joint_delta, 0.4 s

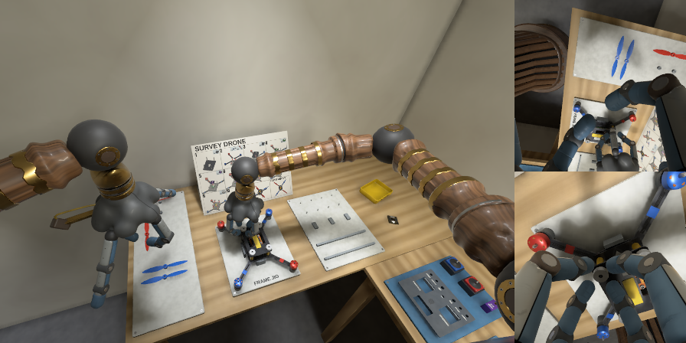R joints 24 82 -105 102 78 -77 -121, 614 4 88, 0 0 -100, -93 -36 0, 30, tips 0 -25 179, 25 0 179, 0 25 179, -24 0 179. L joints 70 93 -83 134 97 -93 -58, 495 293 320, 0 0 -100, 54 84 0, 24, tips 0 22 163, 145 0 159, 0 -22 163, -146 0 158. Torso joints 430. Base. Camera 116 170 852, 68 -28 -68, -33 -94 6

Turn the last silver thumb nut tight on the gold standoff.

R496516483502507521160501t500499501i500500500m500500500r500500500 Lt500501500i501499499m500501500r500500500 B500500500
